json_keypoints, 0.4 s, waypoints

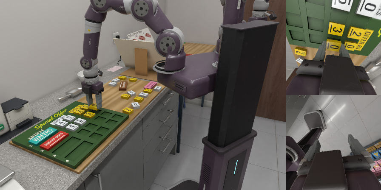R 96 -431 1223, 0 0 -100, 0 -100 0, 94. L 322 435 978, 0 0 -100, 85 52 0, 45. Base. Camera -610 729 1493, 76 -47 -44, -53 -85 -2
{"right": {"points": [95.5, -430.9, 1343.0, 96.2, -373.9, 1223.0, 95.6, -487.9, 1223.0]}, "left": {"points": [321.1, 435.4, 1098.3, 349.3, 451.8, 978.3, 293.8, 418.1, 978.2]}, "base": [0.0, 0.0, 0.000]}

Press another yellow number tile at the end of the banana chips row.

{"right": {"points": [95.5, -430.8, 1343.0, 96.2, -373.8, 1223.1, 95.6, -487.8, 1223.0]}, "left": {"points": [321.7, 433.8, 1082.1, 345.6, 447.4, 962.1, 298.7, 419.0, 962.1]}}
